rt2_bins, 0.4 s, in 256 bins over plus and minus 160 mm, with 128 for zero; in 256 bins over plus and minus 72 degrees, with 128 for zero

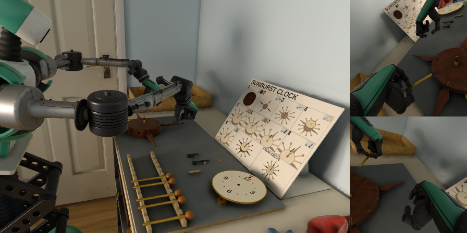R 649 9 82, -17 18 -97, 77 64 -1, 8, tips 17 31 107, 18 64 108, 7 43 74, -10 40 66, -22 39 60. L 592 240 83, -7 -9 -99, -88 48 1, 0, tips 18 -35 106, 20 -52 108, 6 -45 63, -10 -43 56, -22 -41 51. Base. Camera 331 -892 457, 30 89 -34, 95 -31 3

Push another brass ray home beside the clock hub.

0 128 128 128 128 128 128 235 128 128 128 128 128 128 128 128 128 128 128 128 128 128 128 128 129 94 128 128 128 255 128 128 128 128 128 128 128 128 128 128 128 128 128 128 128 128 128 128
